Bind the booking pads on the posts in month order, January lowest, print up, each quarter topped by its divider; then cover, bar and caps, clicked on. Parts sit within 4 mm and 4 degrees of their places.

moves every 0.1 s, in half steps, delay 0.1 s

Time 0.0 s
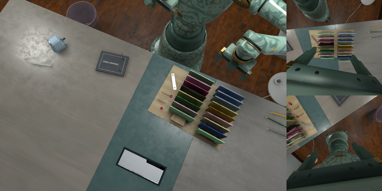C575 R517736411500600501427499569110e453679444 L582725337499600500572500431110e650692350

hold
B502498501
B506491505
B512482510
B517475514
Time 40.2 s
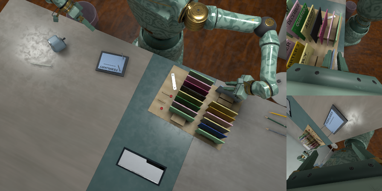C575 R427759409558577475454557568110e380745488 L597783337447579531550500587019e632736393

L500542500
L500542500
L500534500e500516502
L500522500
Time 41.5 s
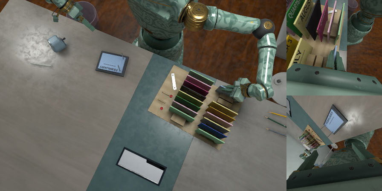C575 R427759409558577475454557568110e380745488 L597793337446579530550501587004e632740392

hold
L500468502
L500434502
L500410502e501476504
L496396501502500500500e499474496
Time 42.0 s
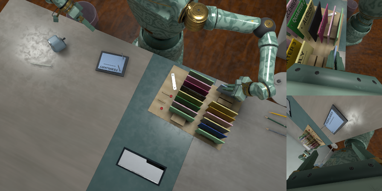C575 R427759409558577475454557568110e380745488 L597784337446579530550501587004e632736393

L481396504506500499500e497472487
L461406509511500498500e496476483
L432436519517498496500e494494474
L408464526524498493500e491510461
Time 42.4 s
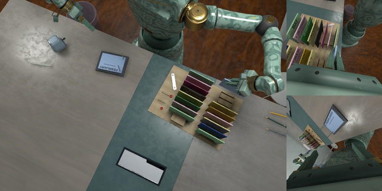C575 R427759409558577475454557568110e380745488 L591763339448578533549496587004e632732390

L395488529529498492500e487520450
L392500530529498492500e484522445
L394506531529498492500e481520442
L392510530529496492500
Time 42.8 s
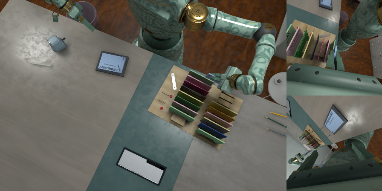C575 R427759409558577475454557568110e380745488 L569761345453573549547475584004e629736379

L393512528527496492500
L392512530527498492500
L392510530529498492500
L393510528529496492500
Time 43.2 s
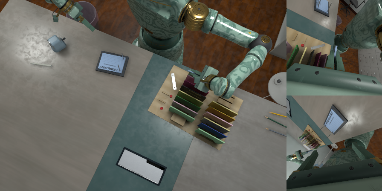C575 R427759409558577475454557568110e380745488 L546764351457565562544455578004e621736364

L395510529529496492500
L392510530529496492500
L390510530527496492500
L391510528527496490500
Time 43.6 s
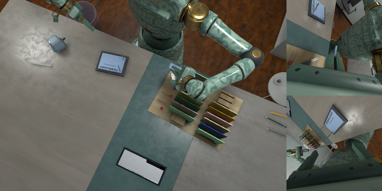C575 R427759409558577475454557568110e380745488 L524766357460554574539437567004e607736349

L393510526527496490500
L393510528529494492500e412516444
L393510528529494492500e407512449
L393510528527496492500e403520457
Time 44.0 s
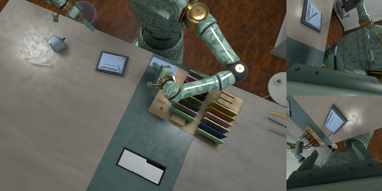C575 R427759409558577475454557568110e380745488 L501768363462540583533422553004e588739336

L393510526527496492500e401530466
L393508526527496490500e399530474
L393510526527496490500e397532482
L391510526527496490500e396536490
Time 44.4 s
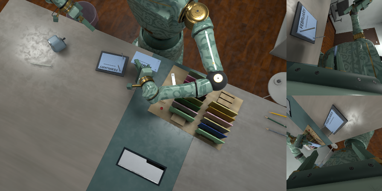C575 R427759409558578475454557568110e380745488 L478770369464526590526410536004e566746330

L393510526527494492500e399538501
L398510525527494492500e402538508
L402510524525496491500
L407514521523496491500
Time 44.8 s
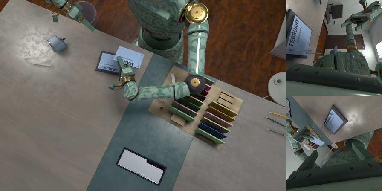C575 R427759409558577475454557568110e380745488 L456772374463510592519403518004e545754331

L413518521520496492500
L426522519520496494500
L441526515515496495500
L456526510511496496500
